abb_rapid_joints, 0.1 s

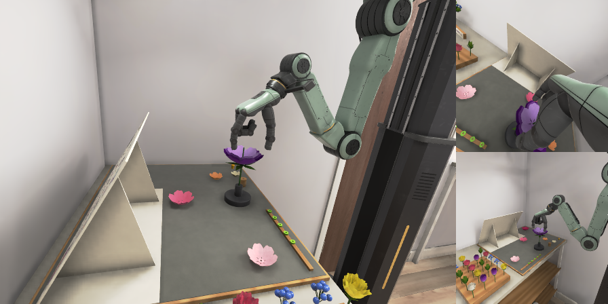R joints -26 -1 141 1 -103 5, 433 202 218, -3 6 -100, 92 38 -1, 59, tips 20 3 148, 20 109 149, 8 52 89, -13 49 80. Torso joints 754. Base. Camera 437 836 391, 9 -95 -31, -99 -13 9
MoveAbsJ [-25.8,-0.8,140.6,1.2,-103.0,5.3], vmax, fine, tool0;
g_MoveTo 58.7;
Set_thumb [19.9,2.5,148.3];
Set_index [20.0,108.6,149.4];
Set_middle [7.9,52.0,89.2];
Set_ring [-13.2,48.5,79.7];
Set_torso [754.1];
Set_base [0.0,0.0,0.0];

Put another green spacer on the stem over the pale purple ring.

MoveAbsJ [-35.2,-4.0,139.2,-4.9,-98.8,11.4], vmax, fine, tool0;
g_MoveTo 45.0;
Set_thumb [19.9,12.6,145.8];
Set_index [20.0,97.6,143.4];
Set_middle [8.0,52.0,89.4];
Set_ring [-13.2,48.6,79.2];
